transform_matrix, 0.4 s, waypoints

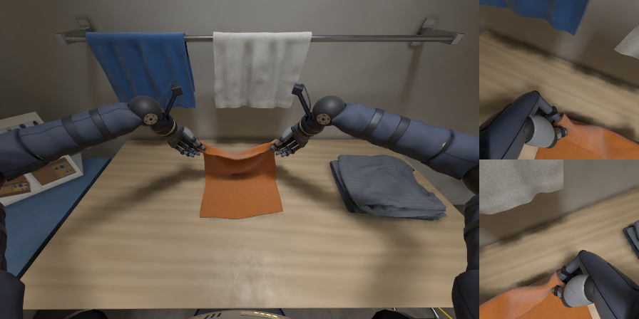R 571 -126 1009, -3 71 -70, 69 -49 -53, 0, tips 14 41 124, 22 50 126, 4 47 124, -12 47 121, -28 49 109. L 569 139 1008, -3 -71 -70, -69 -49 53, 0, tips 15 -39 125, 22 -50 126, 3 -47 125, -12 -47 121, -28 -49 109. Base. Head 0 46. Camera 131 0 1396, 70 0 -72, 0 -100 0
right matrix: 0.721 0.692 -0.034 0.571 0.504 -0.491 0.711 -0.126 0.475 -0.529 -0.703 1.009; gripper: 0.000; thumb: 0.014 0.041 0.124; index: 0.022 0.050 0.126; middle: 0.004 0.047 0.124; ring: -0.012 0.047 0.121; little: -0.028 0.049 0.109
left matrix: 0.725 -0.688 -0.035 0.569 -0.502 -0.494 -0.710 0.139 0.471 0.532 -0.703 1.008; gripper: 0.000; thumb: 0.015 -0.039 0.125; index: 0.022 -0.050 0.126; middle: 0.003 -0.047 0.125; ring: -0.012 -0.047 0.121; little: -0.028 -0.049 0.109
base: 0.000 0.000 0.000
head: 0.001 0.801

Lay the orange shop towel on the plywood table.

right matrix: 0.711 0.703 -0.016 0.592 0.503 -0.493 0.710 -0.126 0.491 -0.513 -0.704 0.990; gripper: 0.001; thumb: 0.019 0.072 0.108; index: 0.019 0.029 0.116; middle: 0.005 0.040 0.121
left matrix: 0.709 -0.706 -0.011 0.591 -0.503 -0.494 -0.710 0.139 0.495 0.508 -0.705 0.988; thumb: 0.019 -0.071 0.109; index: 0.019 -0.030 0.116; middle: 0.005 -0.038 0.121
